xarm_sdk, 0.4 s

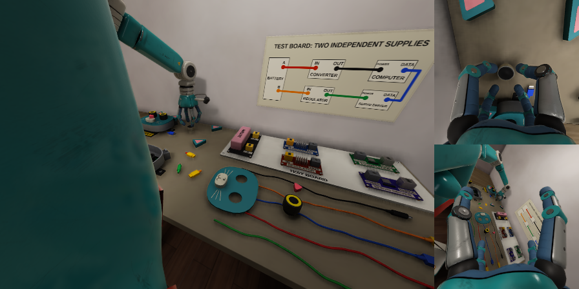R 288 -111 453, 1 98 -18, 99 -4 -11, 126, tips 0 -73 123, 72 0 123, 0 72 123, -72 0 123. L 346 691 45, 0 -1 -100, -6 -100 1, 45, tips 0 29 123, 29 0 123, 0 -29 123, -29 0 124. Base. Head 59 31. Camera 122 77 310, 44 73 -52, 86 -52 0
right.set_servo_cartesian([288.4, -111.3, 453.4, -149.4, -77.8, 58.0])
right.set_gripper_position(850)
right.move_thumb(0.0, -72.6, 123.2)
right.move_index(72.4, 0.0, 123.3)
right.move_middle(0.0, 72.4, 123.3)
right.move_ring(-72.4, 0.0, 123.3)
left.set_servo_cartesian([346.4, 690.5, 44.8, 179.7, 0.0, -3.3])
left.set_gripper_position(304)
left.move_thumb(0.0, 29.3, 122.9)
left.move_index(29.0, 0.0, 123.1)
left.move_middle(0.0, -29.2, 123.4)
left.move_ring(-28.8, 0.0, 123.5)
base.move(0.0, 0.0, 0.0)
head.move(58.8, 31.3)

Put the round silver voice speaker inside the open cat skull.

right.set_servo_cartesian([288.3, -111.4, 453.4, -149.5, -77.8, 58.1])
left.set_servo_cartesian([346.4, 692.1, 25.2, 179.8, 0.0, -3.3])
left.set_gripper_position(306)
left.move_index(28.6, 0.0, 123.0)
left.move_middle(0.0, -29.0, 123.5)
left.move_ring(-28.9, 0.0, 123.5)
base.move(-0.1, 0.0, 0.0)
